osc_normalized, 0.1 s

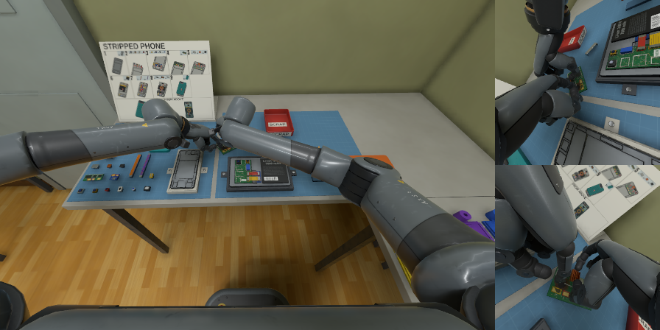R 657 79 826, 2 1 -100, 91 42 2, 8, tips 16 29 108, 25 62 109, 6 45 64, -14 42 57. L 586 150 832, -5 4 -100, -73 68 7, 0, tips 35 -77 95, 30 -110 121, 6 -40 65, -13 -38 59. Base. Head 0 52. Camera 126 0 1338, 62 0 -78, -1 -100 0

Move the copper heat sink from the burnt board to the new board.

[-0.003, -0.021, 0.011, 0.000, 0.000, 0.028, 1.00, 0.000, 0.000, 0.000, 0.000, 0.000, 0.000, 0.000, 0.000, 0.000, 0.000, 0.000, 0.000, 0.000, 0.000, 0.000, 0.000, 0.000, 0.000, 1.00, 0.000, 0.000, 0.000, 0.000, 0.000, 0.000, 0.000, 0.000, 0.000, 0.000, 0.000, 0.000, 0.000, 0.000, 0.000, 0.000, 0.000]
